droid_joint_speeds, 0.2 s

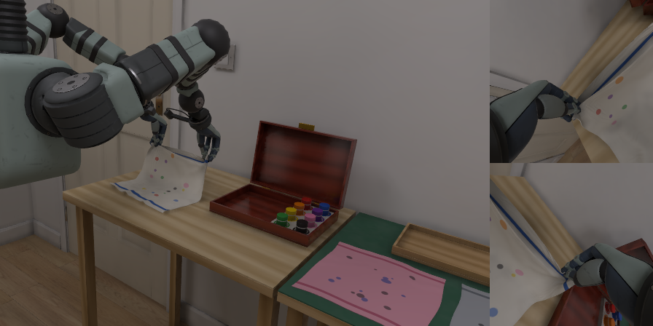R joints 117 7 55 90 52 6 -10, 567 -31 125, -7 -1 -100, 100 5 -7, 0, tips 10 39 102, 18 40 105, 3 43 108, -10 38 102. L joints 126 27 41 104 44 8 -16, 556 179 123, -7 0 -100, -100 -4 7, 0, tips 13 -40 104, 19 -46 107, 3 -40 105, -10 -38 103. Torso joints 691. Base. Camera -276 -797 470, 77 56 -30, 61 -79 8

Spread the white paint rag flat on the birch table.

[-0.45, -0.20, -0.19, -0.67, -0.34, 0.17, -0.35, 1.00, 0.000, 0.000, 0.000, 0.000, 0.000, 0.000, 0.000, 0.000, 0.000, 0.000, 0.000, 0.000, -0.54, -0.15, -0.04, -0.60, -0.36, 0.24, -0.29, 1.00, 0.000, 0.000, 0.000, 0.000, 0.000, 0.000, 0.000, 0.000, 0.000, 0.000, 0.000, 0.000, -0.003, 0.000, 0.000, 0.00]
